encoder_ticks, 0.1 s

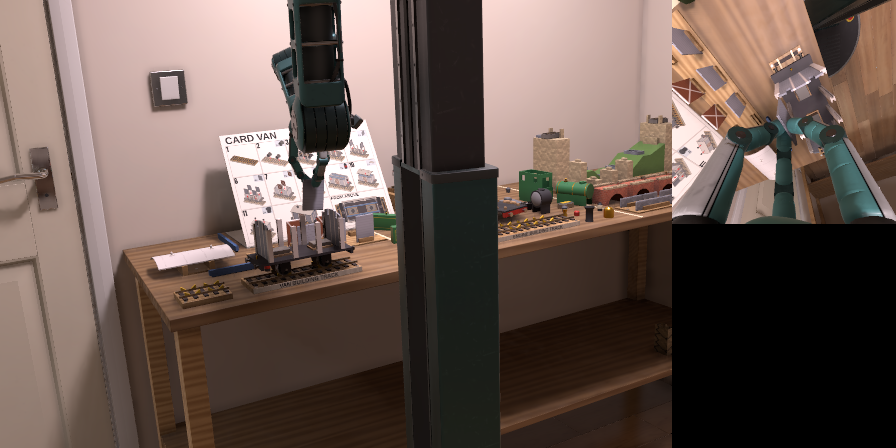R joints 88 -4 123 -24 -92 -140, 58 -297 194, 8 4 -100, 69 72 8, 2, tips 0 -7 153, 11 6 153, -7 4 153. Torso joints 843. Base. Camera 263 1100 436, -17 -96 -24, -98 19 -7
3049,2000,3448,1779,1005,459,2,0,-7,153,11,6,153,-7,4,153,843,0,0,2048

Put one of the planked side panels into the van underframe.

3047,1998,3449,1777,1008,462,0,0,-3,151,6,3,150,-3,2,150,843,0,0,2048
